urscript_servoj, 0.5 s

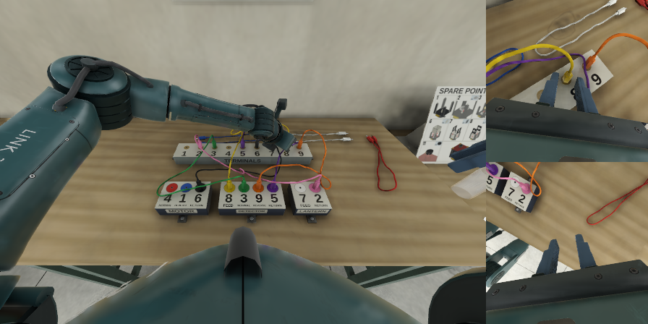R joints 145 101 -111 118 106 -104 -17, 326 -414 216, 27 23 -93, 66 -75 0, 30. L joints 100 2 -115 82 64 -35 57, 557 -145 71, 52 -48 -71, -71 -71 -3, 28. Torso joints 353. Base. Head 0 46. Camera 110 0 433, 70 0 -72, 0 -100 0
servoj([2.5289, 1.7603, -1.9342, 2.0667, 1.8422, -1.8125, -0.2920]) # right
rq_move(187) # right
servoj([1.7536, 0.0332, -2.0031, 1.4296, 1.1136, -0.6025, 0.9868]) # left
rq_move(189) # left
set_torso([0.353])
set_base([0.000, 0.000, 0.0000])
set_head([-0.0001, 0.7981])

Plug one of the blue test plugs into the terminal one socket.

servoj([1.9586, 0.0467, -1.9744, 1.4620, 1.5344, -0.8738, 0.6020]) # left
set_base([0.000, 0.000, 0.0001])
set_head([0.0022, 0.7969])
